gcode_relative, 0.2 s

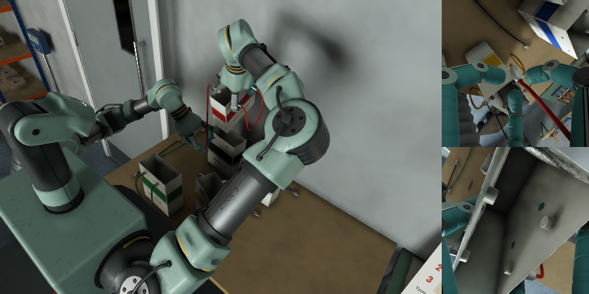R 562 1 1341, 42 21 -88, 2 -98 -22, 67, tips 0 -49 147, 34 19 146, -29 21 145. L 510 85 1109, 25 -47 -85, 91 -18 37, 25, tips 0 21 133, 18 -10 132, -17 -10 133. Base. Camera -44 -408 1801, 59 44 -68, 64 -76 6

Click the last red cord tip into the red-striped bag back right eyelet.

T1 G91 G1 X0.1 Y-0.4 Z0.0 A0.0 B0.0 C0.0 S52.2
T2 G91 G1 X2.7 Y-5.8 Z-7.5 A0.0 B-1.4 C0.9 S17.3
T2 M100 (thumb) 0.0 -2.2 0.1
T2 M100 (index) -2.3 1.1 0.0
T2 M100 (middle) 2.2 1.8 0.1
